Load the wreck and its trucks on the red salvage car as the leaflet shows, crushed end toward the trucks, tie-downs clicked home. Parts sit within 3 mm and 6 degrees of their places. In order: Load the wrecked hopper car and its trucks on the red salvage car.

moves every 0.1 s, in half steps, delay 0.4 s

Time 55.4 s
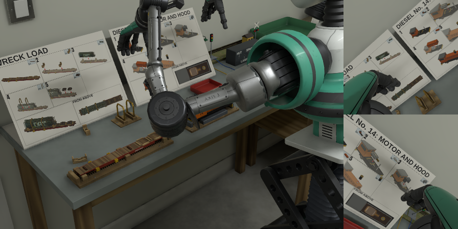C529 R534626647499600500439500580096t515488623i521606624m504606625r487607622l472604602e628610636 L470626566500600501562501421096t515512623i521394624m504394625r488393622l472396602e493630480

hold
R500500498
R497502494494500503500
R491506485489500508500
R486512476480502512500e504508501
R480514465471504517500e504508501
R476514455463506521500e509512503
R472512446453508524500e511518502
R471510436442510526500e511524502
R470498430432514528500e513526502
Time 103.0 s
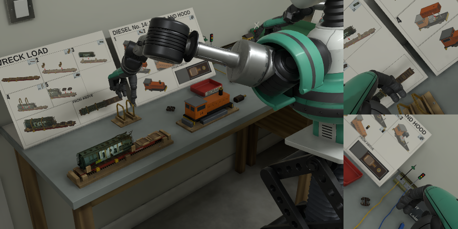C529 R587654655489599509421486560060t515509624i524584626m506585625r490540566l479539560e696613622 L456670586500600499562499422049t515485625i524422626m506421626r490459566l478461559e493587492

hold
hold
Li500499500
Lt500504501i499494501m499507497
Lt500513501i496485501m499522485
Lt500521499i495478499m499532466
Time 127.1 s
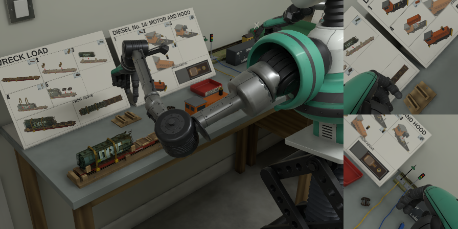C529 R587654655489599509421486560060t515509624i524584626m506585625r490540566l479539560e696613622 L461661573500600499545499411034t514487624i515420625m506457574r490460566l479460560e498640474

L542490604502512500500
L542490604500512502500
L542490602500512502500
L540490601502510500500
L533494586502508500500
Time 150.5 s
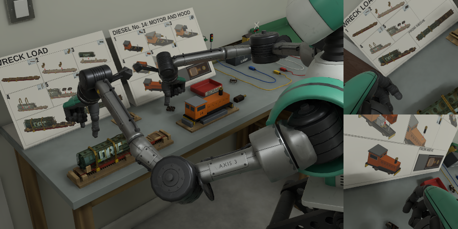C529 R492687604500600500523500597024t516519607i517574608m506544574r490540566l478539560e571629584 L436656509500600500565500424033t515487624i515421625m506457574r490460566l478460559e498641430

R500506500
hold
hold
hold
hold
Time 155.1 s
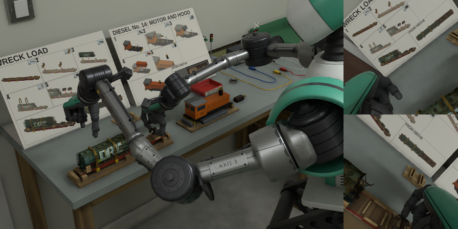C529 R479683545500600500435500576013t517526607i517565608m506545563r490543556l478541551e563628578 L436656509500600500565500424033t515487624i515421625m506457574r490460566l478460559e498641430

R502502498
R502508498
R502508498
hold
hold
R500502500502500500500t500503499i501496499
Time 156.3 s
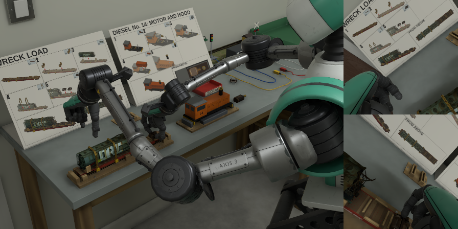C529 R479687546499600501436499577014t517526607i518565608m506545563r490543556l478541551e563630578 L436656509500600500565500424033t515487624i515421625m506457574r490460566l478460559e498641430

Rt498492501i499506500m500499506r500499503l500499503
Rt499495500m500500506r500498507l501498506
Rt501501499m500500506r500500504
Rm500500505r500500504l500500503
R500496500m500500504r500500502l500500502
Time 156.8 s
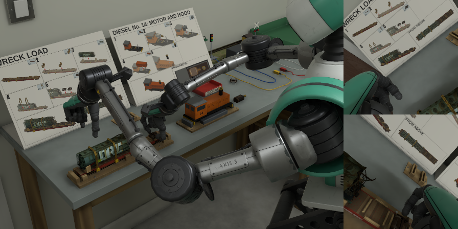C529 R479688546500600501436499577024t516519607i516573608m506544565r490542558l478541552e563630578 L436656509500600500565500424033t515487624i515421625m506457574r490460566l478460559e498641430

Rt500501500r500500502
hold
Rr500499501l501500501
Rr500499501
R502486502
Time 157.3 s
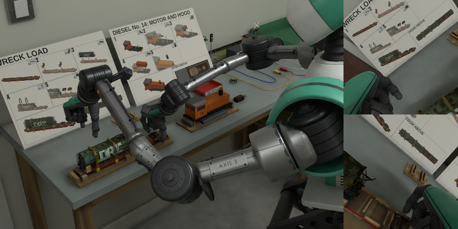C529 R479688546500600501436499577025t517519606i516574608m506544573r490541564l478540558e563630578 L436656509500600500565500424033t515487624i515421625m506457574r490460566l478460559e498641430

R505464505500498500500
R516450524500494500500
R535450551500488500500e552468552
R551454574498484500500
R557456583498482500500
R559458585500482498500
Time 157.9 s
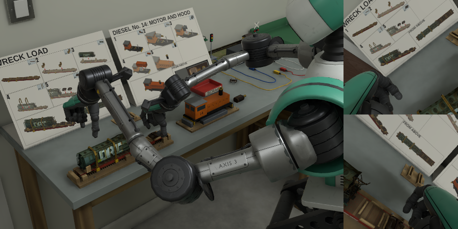C529 R479683547499600501436499577025t516519606i516574608m506544574r490540566l479539559e564629578 L436656509500600500565500424033t515487624i515421625m506457574r490460566l478460559e498641430

R559460585500480498500
R560462587500480498500e602472539
R560468589498480498500e605472530
R562476591498480500500
R562484591500480500500
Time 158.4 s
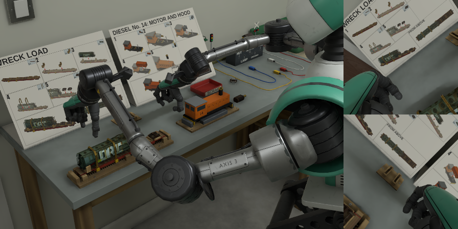C529 R494670569499600501424499565025t516519606i516574608m506544574r490540566l479539559e588621595 L436656510500600500565500424033t515487624i515421625m506457574r490460566l478460559e498641430

R562492591500480500500
R562496591498480500500
R563498593498480500500
R563500593500480498500
R563500593500480498500
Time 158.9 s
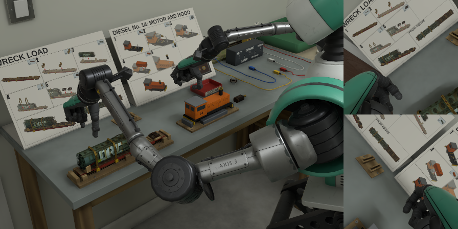C529 R510665592499600501413499550025t516519606i516574608m506544574r490540566l479539559e615616600 L436656510500600500565500424033t515487624i515421625m506457574r490460566l478460559e498641430

R565502592500480500500
R565510592500480500500
R562518591500480500500
R560528589500480500500
R560536587500480500500
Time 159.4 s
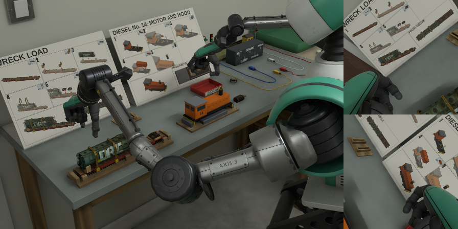C529 R527665616500600500406500533025t516519606i516574608m506544574r490540566l479539559e633613597 L436656509500600500565500424033t515487624i515421625m506457574r490460566l478460559e498641430

R559542583500480500500
R557546583500480500500
R557548581502480500500
R554546580502482500500
R549540571502484500500
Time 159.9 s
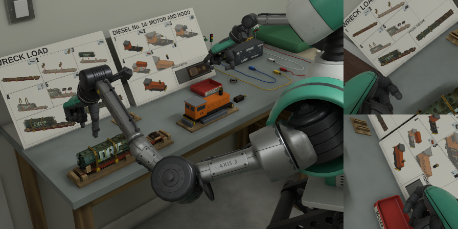C529 R542672639500600499401500516025t516519606i516574608m506544574r490540566l479539559e638613596 L436656509500600500565500424033t515487624i515421625m506457574r490460566l478460559e498641430

R538532554500486500500
R524518534
R511508514502496500500
hold
hold
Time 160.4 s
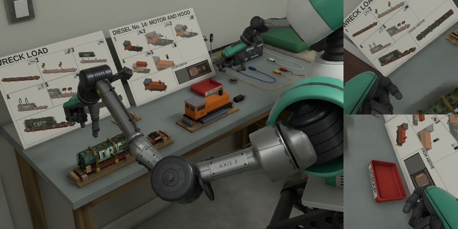C529 R555683657500600500400500502025t516519606i516574608m506544574r490540566l479539559e632616598 L436656510500600500565500424033t515487624i515421625m506457574r490460566l478460559e498641430

R500498500
R500506502500506500500
R500518502500516500500
R502530502500522500500
R502534502500522500500
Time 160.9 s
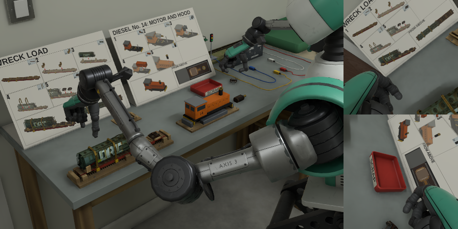C529 R557684660500600500400500499025t516519606i516574608m506544574r490540566l479539559e629618598 L436656509500600500565500424033t515487624i515421625m506457574r490460566l478460559e498641430

R500534502500516500500
R500532500500508500500
R500522498500504500500
R502510498
R500502500
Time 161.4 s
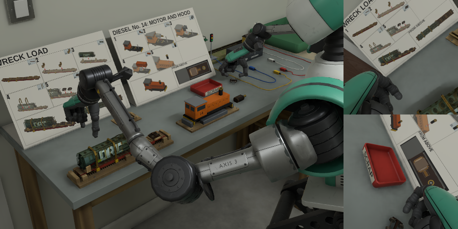C529 R557691661500600500401500514025t516519606i516574608m506544574r490540566l479539559e630618598 L436656509500600500565500424033t515487624i515421625m506457574r490460566l478460559e498641430

hold
hold
Rt501504500i501495500
hold
Ri500495500
Rt500502500i500495500
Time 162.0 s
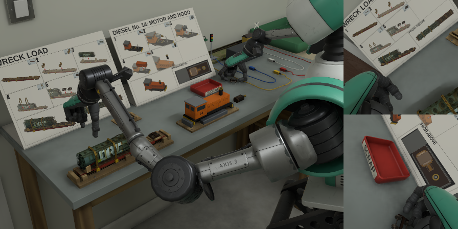C529 R557695661500600500401500517025t516519606i516574608m506544574r490540566l479539559e629619598 L436656509500600500565500424033t515487624i515421625m506457574r490460566l478460559e498641430

Rt500503500i501495500
Rt500503500i501495500
Rt500503500i500495500
Rt500500499i500499499
Rt500502499i500497498m500500498r500500498l500500498
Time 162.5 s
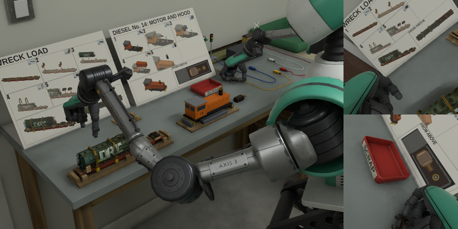C529 R557695661500600500401500517016t517524606i517567608m506544574r490540566l479539559e629619598 L436656509500600500565500424033t515487624i515421625m506457574r490460566l478460559e498641430

R502500500t500505498i501495497m500500497r500500497
R502490500m500500497l501500497
R500474500t500506498i501493497m500500497r500500497
R492450491500502500500i501492497m500500497r500500497l501500498
R481430473500504500500m500500497l500500498
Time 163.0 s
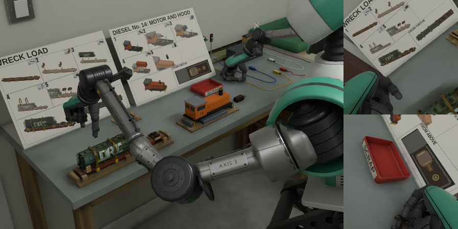C529 R557695661500600500401500517014t517525606i518565608m506544573r490540564l479539558e629619598 L436656509500600500565500424033t515487624i515421625m506457574r490460566l478460559e498641430

R468420455500506500500m500500497r500500497l500500498
R460420444500508500500
R454428435500512500500m500500497r500501497l500501498
R449440428500514500500
R444458421500514500500
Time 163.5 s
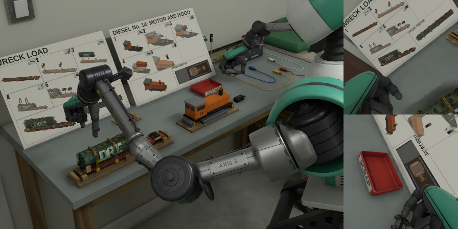C529 R554683657500600500402500518013t517526607i517565608m506544568r490540560l479539555e633616597 L436656510500600500565500424033t515487624i515421625m506457574r490460566l478460559e498641430

R439476415498514500500m500501498r499501499l500501499
R436488412498514500500
R436496412498514500500
R436498412500514500500r500501499l500501499
R438500409500516500500
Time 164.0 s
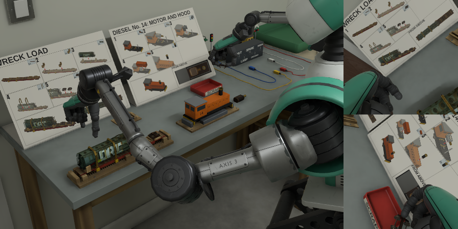C529 R540668637500600501405500530013t517526607i517565608m506544564r490541557l479541552e639612596 L436656509500600500565500424033t515487624i515421625m506457574r490460566l478460559e498641430

R438500409500516500500
R436498410500516502500e443514512
R436498412500514502500e437512511
R438498411500514500500
R438502409500516500500
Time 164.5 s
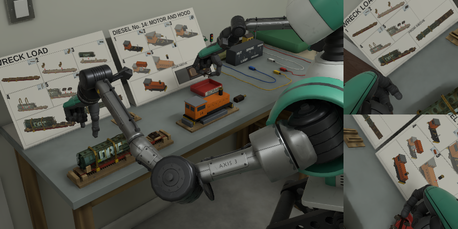C529 R523668614500600500410500543013t517526607i517565608m506545563r490542556l478542551e630615598 L436656509500600500565500424033t515487624i515421625m506457574r490460566l478460559e498641430

R436498410502516500500
R438498409502514500500
R438498411500514500500
R438500411500514500500e399512477
R436500412500516500500e395508470
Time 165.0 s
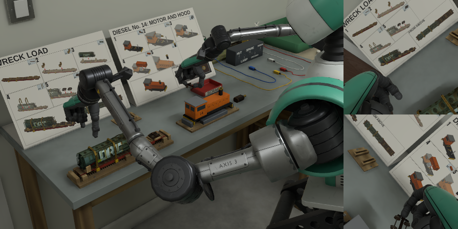C529 R508668593499600500416499554013t517526607i517565608m506545563r490542556l478542551e615619600 L436656510500600500565500424033t515487624i515421625m506457574r490460566l478460559e498641430

R436500412502516502500e396508461
R438506411502514502500
R438514411502514500500
R441526415500514500500
R445542418500514502500
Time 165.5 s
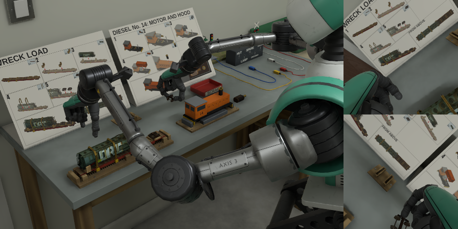C529 R492668570500600500424500565013t517526607i517565608m506545563r490542556l478542551e589623595 L436656510500600500565500424033t515487624i515421625m506457574r490460566l478460559e498641430

R449554426500512502500e433520432
R456554437500510502500
R467546453500508502500
R480532469
R492514487
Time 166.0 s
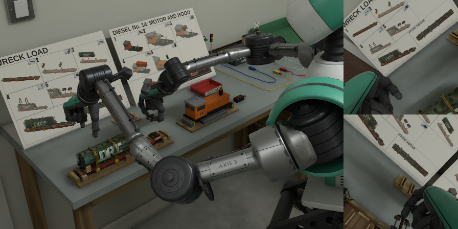C529 R476675548500600501432499574013t517526607i517565608m506545563r490542556l478542551e565628580 L436656509500600500565500424033t515487624i515421625m506457574r490460566l478460559e498641430

hold
hold
R500498500
R500504500496500501500
R500512500489500504500
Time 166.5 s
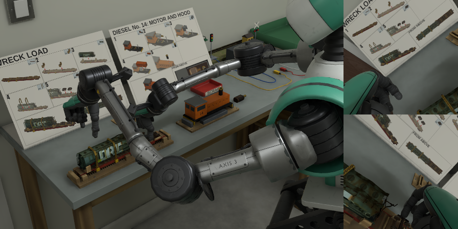C529 R470683539499600501436499577013t517526607i517565608m506545563r490542556l478542551e556632569 L436656509500600500565500424033t515487624i515421625m506457574r490460566l478460559e498641430

R502518500487500504500
R502518502
R502512500496498501500
hold
hold
